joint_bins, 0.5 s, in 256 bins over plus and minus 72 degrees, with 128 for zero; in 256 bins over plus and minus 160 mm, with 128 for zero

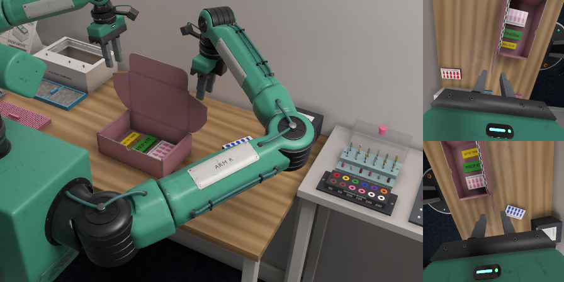R joints 101 35 -80 89 103 -100 -31, 622 -155 229, 1 14 -99, 100 -4 0, 34. L joints 104 34 -84 86 105 -97 -37, 633 149 229, 0 -14 -99, -100 4 -1, 30. Torso joints 499. Base. Camera -449 -711 993, 71 35 -61, 47 -88 4

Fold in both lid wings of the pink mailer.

122 129 124 133 124 136 129 70 123 129 123 133 124 136 130 70 128 128 128 128
